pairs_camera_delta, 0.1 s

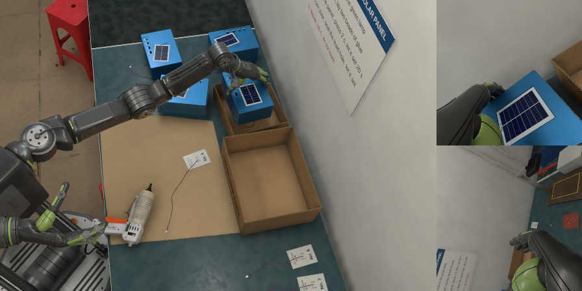R -291 132 886, 69 -66 29, 67 74 9, 96, tips 15 -12 123, 21 106 124, 4 106 126, -13 107 122, -28 103 103. L 104 -199 1465, -3 50 86, -95 25 -18, 96, tips 14 24 117, 21 -118 116, 4 -118 118, -12 -118 116, -28 -110 98. Camera 2083, 4 -49 -87

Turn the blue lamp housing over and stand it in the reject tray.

R: position x=+0 y=+1 z=+1 thumb thumb_x=+0 thumb_y=+0 thumb_z=+0 index index_x=+0 index_y=+0 index_z=+0 middle middle_x=+0 middle_y=+0 middle_z=+0 ring ring_x=+0 ring_y=+0 ring_z=+0 little little_x=+0 little_y=+1 little_z=-1 | L: position x=-1 y=+1 z=+2 thumb thumb_x=-5 thumb_y=-13 thumb_z=+4 index index_x=-1 index_y=+16 index_z=+6 middle middle_x=+0 middle_y=+10 middle_z=+2 ring ring_x=+1 ring_y=+10 ring_z=+4 little little_x=+0 little_y=+0 little_z=+0
